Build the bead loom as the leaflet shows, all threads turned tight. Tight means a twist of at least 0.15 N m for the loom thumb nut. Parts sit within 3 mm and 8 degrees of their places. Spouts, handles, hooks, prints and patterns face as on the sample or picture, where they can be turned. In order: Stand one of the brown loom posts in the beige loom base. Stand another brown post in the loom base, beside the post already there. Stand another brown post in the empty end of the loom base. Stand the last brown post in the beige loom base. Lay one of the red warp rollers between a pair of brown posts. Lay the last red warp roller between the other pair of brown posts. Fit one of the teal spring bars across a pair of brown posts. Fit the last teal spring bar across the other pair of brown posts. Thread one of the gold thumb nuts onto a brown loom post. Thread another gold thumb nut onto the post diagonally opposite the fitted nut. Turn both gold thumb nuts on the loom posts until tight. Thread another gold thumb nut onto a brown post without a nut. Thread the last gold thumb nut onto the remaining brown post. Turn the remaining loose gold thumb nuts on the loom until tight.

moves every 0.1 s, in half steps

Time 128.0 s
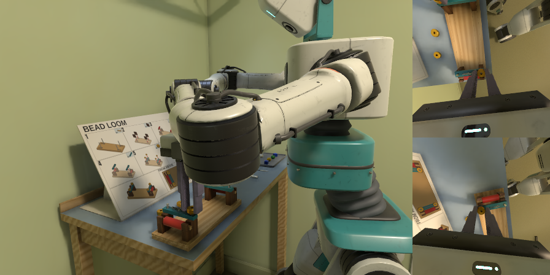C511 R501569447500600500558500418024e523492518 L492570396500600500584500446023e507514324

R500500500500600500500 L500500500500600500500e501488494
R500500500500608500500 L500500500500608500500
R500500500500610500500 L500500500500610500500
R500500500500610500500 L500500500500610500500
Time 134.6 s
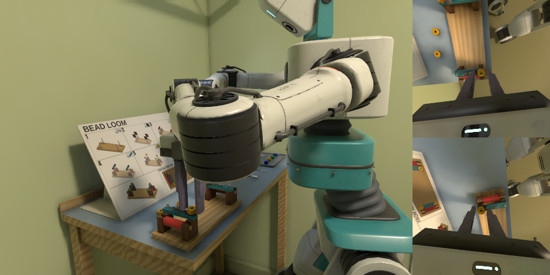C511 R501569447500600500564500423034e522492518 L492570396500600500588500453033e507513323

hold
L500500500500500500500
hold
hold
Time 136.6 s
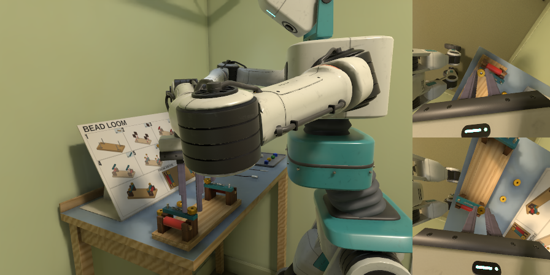C511 R501569447500600500407500537024e523487517 L492570397500600501400500498023e507511323

R501502502500610500500 L499500498498610501500e499494498
R501502502500610500500 L497500497498610501500
R501502502502610499500 L497500497500610500500
R501502502502610499500 L497500497500612500500
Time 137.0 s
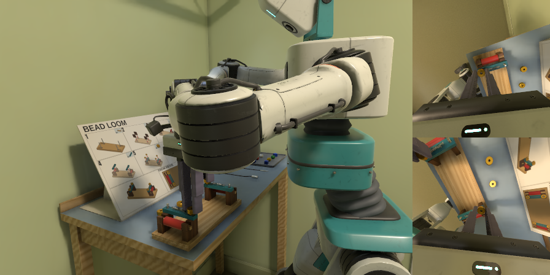C511 R501569447500600499455500589024e523485517 L492570397500600500424500565023e507510323

R501502502502612499500 L497500497500610503500
R501502502500612500500e502482493 L497502497500610503500e500492500
R501502502500610500500 L499502498500610503500
R501502502502610499500 L497502500500610500500
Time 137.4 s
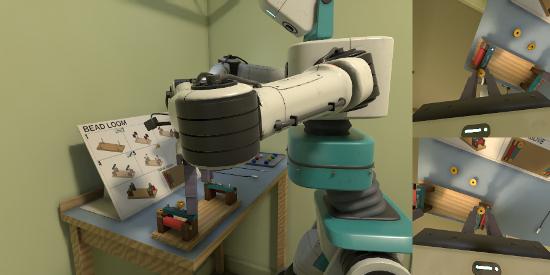C511 R501569447500600500545501589024e523482516 L492570397500600500508500600023e507509323

R501502502502610499500 L497502500500610500500
R500502500500610500500 L497502500501610502500
R500502500500610500500 L497502500501612502500
R500502500500604500500 L497502500500604500500e500492497
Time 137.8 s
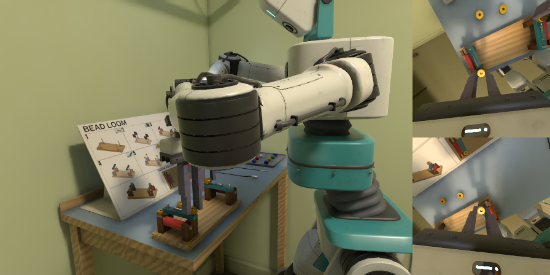C511 R501569447500600500596500527024e524479515 L492570396500600500579500561023e507509323

R500502500500564500500 L497502500500564500500
R500502500500522500500 L498502501500522500500
hold
hold
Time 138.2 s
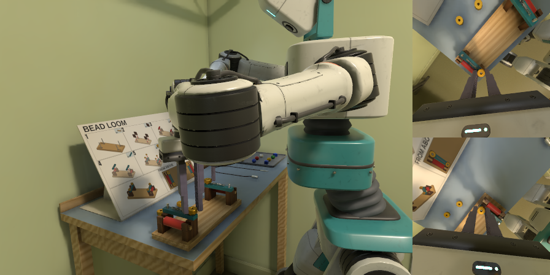C511 R501569447500600500600500498024e524478514 L492570396500600500593500536023e507508323

R500502500500500500510 L498502501500500500510
hold
hold
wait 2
L500500500
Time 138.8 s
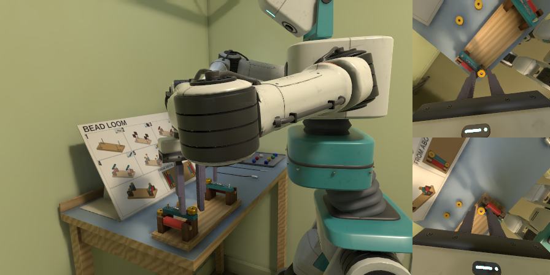C511 R501570447500600500600500497034e524478514 L492570396500600500593500536033e506508323

R500500500500492500500 L500498500500492500500
R500500500500454500500 L500498500500454500500
R500500500500412500500 L500500500500412500500
R500500500500392500500 L500500500500394500500
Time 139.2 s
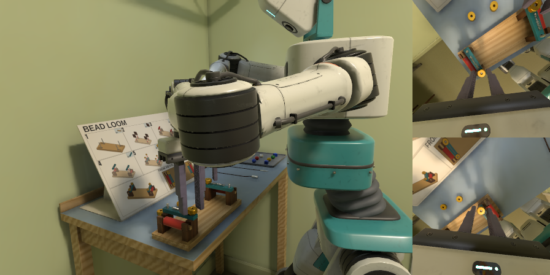C511 R501570447500600500595500531034e524480515 L492570396500600500576500565033e507509323

R500500500500390500500 L500500500500390500500
R500500500500390500500 L500500500500390500500
R500500500500390500500 L500500500500390500500e500500500
R500500500500390500500e499506498 L500500500500390500500
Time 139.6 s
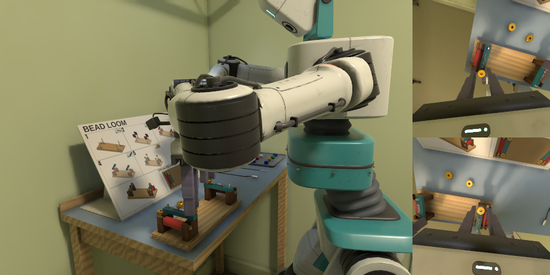C511 R501570447500600500541500591034e523483516 L492570396500600500504500600033e507510323

R500500500500390500500 L500500500500390500500
R500500500500390500500 L500500500500390500500
R500500500500390500500 L500500500500390500500
R498500501500390500500 L500500500500390500500e500498500
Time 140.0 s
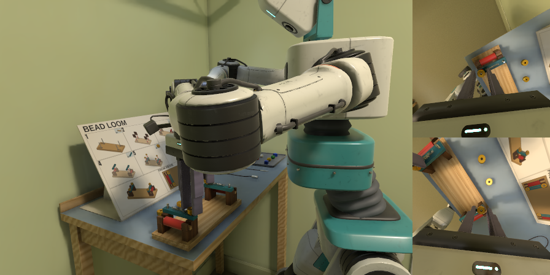C511 R501570447500600500460500592034e523485517 L492570396500600501429499570033e507511323

R500500500500390500500 L500500500500390500500
R500500500500390500500 L500500500500390500500
R500500500500390500500 L500500500499390498500
R500500500500390500500 L500500500499390498500
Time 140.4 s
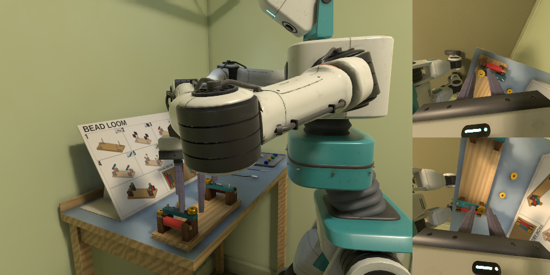C511 R501570447500600500409500542034e523488517 L492570396500600500400500505033e507511323

R500502500500390500500 L500500500500390500500
R500500500500390500500 L500500500500390500500e500498497
R500500500500390500500e500502500 L500500500500390500500
R500500500500388500500 L500500500500390500500
